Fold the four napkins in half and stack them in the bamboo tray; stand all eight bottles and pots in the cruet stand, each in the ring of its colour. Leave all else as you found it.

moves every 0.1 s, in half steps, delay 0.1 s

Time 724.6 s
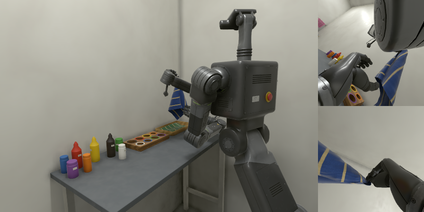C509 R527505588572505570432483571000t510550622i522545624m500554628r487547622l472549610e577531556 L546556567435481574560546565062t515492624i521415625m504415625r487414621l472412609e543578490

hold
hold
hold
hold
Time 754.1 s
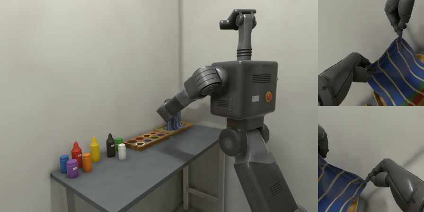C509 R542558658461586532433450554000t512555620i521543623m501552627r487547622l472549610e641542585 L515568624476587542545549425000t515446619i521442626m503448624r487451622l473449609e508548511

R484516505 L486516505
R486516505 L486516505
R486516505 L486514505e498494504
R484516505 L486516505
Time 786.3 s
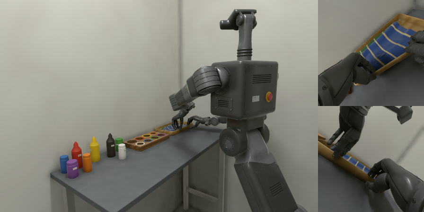C509 R558603637441570540442429540019t515530625i521564625m504564625r487565622l472567609e662564565 L533601613502600497578497438003t515466625i522449626m504448626r488449622l473451609e525536525

Ri501500500
Rm500497499
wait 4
Rm500497500
hold
Ri499500501
Ri499500500
Rm501498499
hold
Ri500499500 L500494496
L500492496
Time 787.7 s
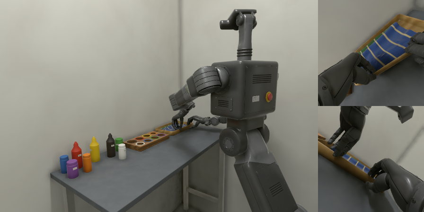C509 R559603637441570540442429540020t515530625i521565625m505564625r487565622l472567609e662564565 L533601613502600497578496438003t515466625i522448626m504448626r488449622l473451609e525536525

L500490496
L500490496
L501490494
Ri500498500 L503492494
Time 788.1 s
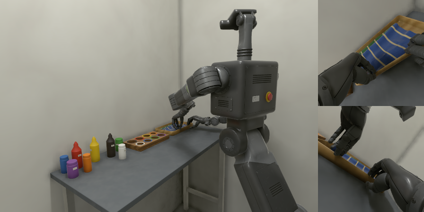C509 R559603637441570540442429540020t515530625i521565626m505564625r487565622l472567609e662564565 L534599613502600498578497438000t515463625i522448626m504448626r488449622l473451609e524536525

Rm499498500 L503494494m500502499
L502494496
Ri500499499 L502494496i499506498
Rm500498499 L500494496
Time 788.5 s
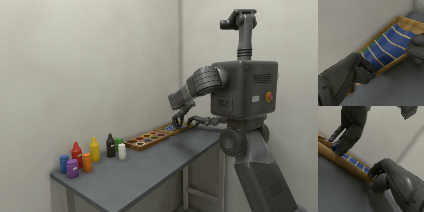C509 R559603636441570540442429540019t515530625i521564626m504564625r487565622l472567609e662564565 L534599613502600497578497438000t515461624i522447626m504450625r488449622l473451609e524536525

Ri501499499 L500494496
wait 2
Rm500499500
hold
Ri499499500 Lt501491497i499509497m500502499
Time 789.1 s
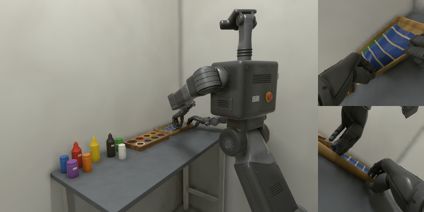C509 R559603637441570540442429540019t515530625i522564625m504564625r487565622l472567609e662564565 L534598613502600497578496438000t515461624i522448626m504450625r488449622l473451609e523535525

Lt502485494i498512495m500504498r500501499
L500496498t502483493i498513495
L498494498
L496490500e498488504
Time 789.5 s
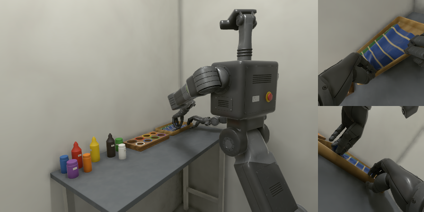C509 R559603636441570540442429540020t515530625i521564625m504564625r487565622l472567609e662564565 L534598613502600497578496438000t514460624i522449626m504451625r488450621l473451609e523535525

Rm501499500 L494486501
L490484505
Ri500498500 L488484503
L490488501
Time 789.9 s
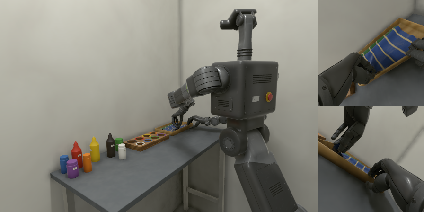C509 R559603637441570540442429540020t515530625i521565625m505564625r487565622l472567609e662564565 L532595614503600497578496438000t514460624i522449626m504451624r488450621l473451609e523533526

hold
L498498498
Rm499499500
hold
Rt500499500 L498496498
R500496496 L496492500502502502500
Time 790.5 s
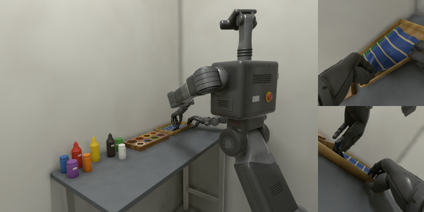C509 R559603636441570540442429540020t515529625i521564626m504564625r487565622l472567609e662564565 L532595614502600497578496437000t514460624i522449626m504451624r488450621l473451609e522533526

R502490496498500498500i500499500m500499500r500501500l500501500 L492484499504502502500
R504482496498500496500m501500500 L488478501506504505500
R506474497498500496500t500499500i500501500m500501500 L484472503505504506500
R506470497498500496500i500502500r500501500 L484472503505504506500
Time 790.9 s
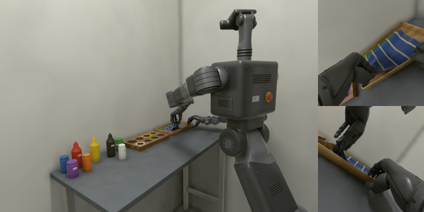C509 R560600636443572539441431541021t515528625i521564626m504565625r487566622l472568609e663565564 L529591615499600500576501436000t514460624i522449626m504451624r488450621l473451609e520532525

R508472497498502498500i500503500m500502500r500501500l500501500 L482472502507504507500
R508474497498502498500i500502500 L482472504507504507500
R506476495498502498500t501499500r500501500l500501500 L482474504507504509500
R506476497498500496500m500501500 L481474506505504508500
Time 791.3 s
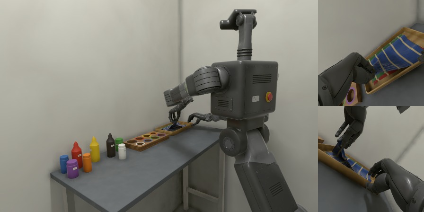C509 R561596636444573539440432543024t515528625i521566626m504566625r487567622l472569609e665566562 L526587617495600505575507434000t514460624i522449626m504451624r488450621l473451609e516530524

R506478497498500496500t500498500i500501500m500501500r500501500l500501500 L481476506505504506500
R508476499r500501500 L481476506507504507500
R508478497498502498500t500498500i500502500m500502500r500502500l500502500 L481476506507504507500
R508480495496502496500 L479476508507504509500
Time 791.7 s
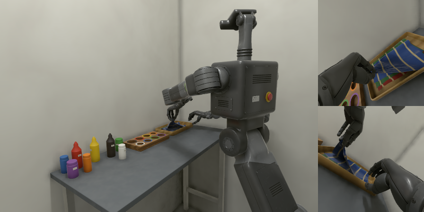C509 R563592636446575538439434544027t515526625i521567626m504567625r487568622l472570609e666566561 L523583618490599509572513432000t514460624i522449626m504451624r488450621l473451609e514528524

R508480495496502496500t500498500i500502500m500502500r500502500l500502500 L479476510509504509500
R510480497498502496500 L479478510509504509500
R510480497498502496500t500498500i500502500m500502500r500502500l500502500 L479478510509504509500
R510482497496502496500 L479478510509504507500
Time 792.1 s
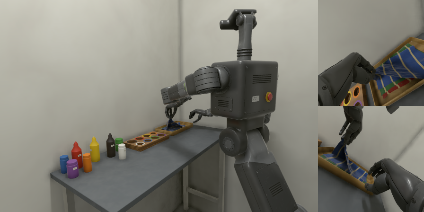C509 R565589636449578537437437546031t515524625i521570626m504570625r487571622l472572609e667567560 L518578622484597515569522431000t514460624i522449626m504451624r488450621l473451609e512527524

R508482497496502496500t500498500i500502500m500502500r500502500l500502500 L479478512509506507500
R508484497498502496500 L477480512509506509500e492488499
R506486497498502496500t500498500i500502500m500502500r500502500l500502500 L477482512509506509500
R506490497496502496500 L477486512509504509500
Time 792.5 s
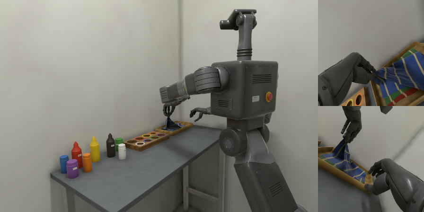C509 R567587636452579537437439548035t515522625i521572626m504572626r487572622l472574609e667567559 L514575624480596521566529430000t514460624i522449626m504451624r488450621l473451609e510525523

R502490496 L477492512509504509500
L475498514509504509500
R500496498 L473502514511506509500
L471506514513504509500
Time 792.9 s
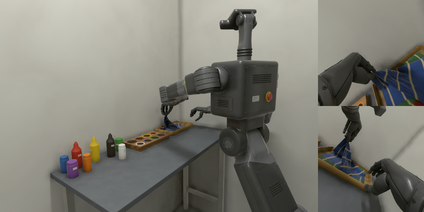C509 R567586636453581536436441549036t515521625i521573626m504573626r487573622l472575609e667567560 L509575628475593527561537430000t514460624i522449626m504451624r488450621l473451609e510526523

L473510512513504509500
L482512504509504509500
L488514499507502507500
L492518495
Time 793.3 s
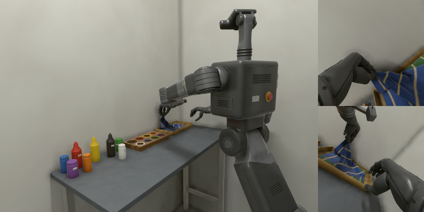C509 R567586636453581536436441549036t515521625i521573626m504573626r487573622l472575609e668567560 L505577630471589534558545432000t514460624i522449626m504451624r488450621l473451609e510528522

L495522494504500502500
L499518494
L499514494
hold
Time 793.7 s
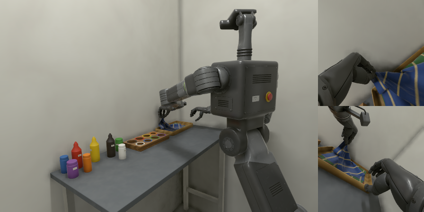C509 R567586636453581536436441549036t515521625i521573626m504573626r487573622l472575609e668567560 L504581629470588535557547432000t514460624i522449626m504451624r488450621l473451609e510531521

hold
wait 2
L500492498
L502484498
L504476498500498500500
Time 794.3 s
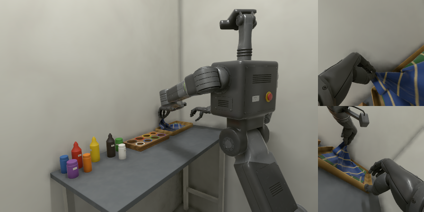C509 R567586636453581536436441549036t515521625i521573626m504573626r487573622l472575609e668567560 L505580629470588535557547432000t514460624i522449626m504451624r488450621l473451609e510530521

L504472496e497482506
L506468497500498500500
L506466499500498500500
L506468499500496500500
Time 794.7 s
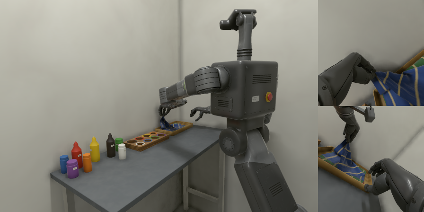C509 R567586636453581536436441549036t515521625i521573626m504573626r487573622l472575609e668567560 L506575629469588535558547433000t514460624i522449626m504451624r488450621l473451609e509527522

L508468499
L506468499500496500500
L506468499
L506468499
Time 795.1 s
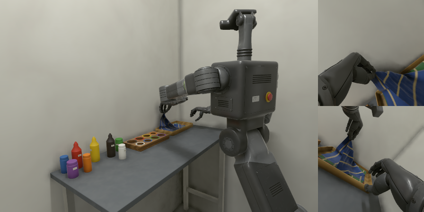C509 R567586636453581536436441549036t515521625i521573626m504573626r487573622l472575609e668567560 L507569630468589534560546434000t514460624i522449626m504451624r488450621l473451609e510525523

L506468497500498500500
L504466496
L506468499500496500500
L506470499
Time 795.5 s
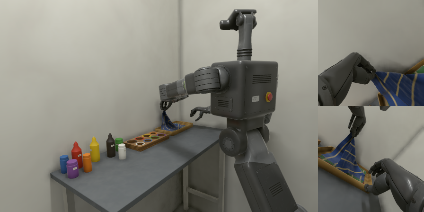C509 R567586636453581536436441549036t515521625i521573626m504573626r487573622l472575609e668567560 L509563630468589533561546435000t514460624i522449626m504451624r488450621l473451609e510522523

L506474499
L502480498502498500500
L500484496
L500490496
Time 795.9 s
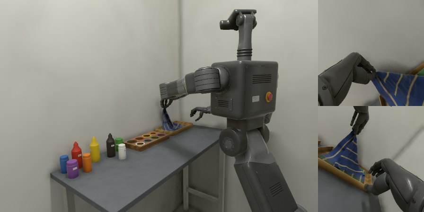C509 R567586636453581536436441549036t515521625i521573626m504573626r487573622l472575609e668567560 L509560630467588533561547436000t514460624i522449626m504451624r488450621l473451609e510521524

hold
hold
hold
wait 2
R493496493498504502500
